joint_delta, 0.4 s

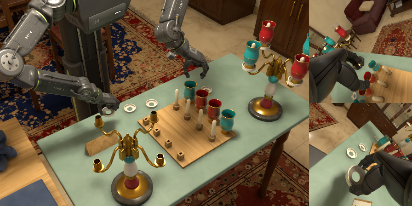R joints 65 67 -120 125 53 -20 -11, 285 -167 91, 0 0 -100, 18 98 0, 49, tips 12 8 105, 20 70 106, 5 70 105, -8 35 48, -18 34 44. L joints 115 1 -128 83 86 -78 124, 578 33 330, 3 2 -100, -70 -71 -4, 37, tips 12 -14 104, 20 -64 105, 5 -64 105, -8 -34 55, -18 -33 50. Torso joints 819. Base. Camera 1187 -771 1090, -53 52 -67, 70 71 -1

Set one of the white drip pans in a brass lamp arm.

R680638522557771403387485t501512499i499495500m500494499r500501499l500501499 L500500500501500500500501t500500500i500501500m500500500r500500500l500500500 B500500500
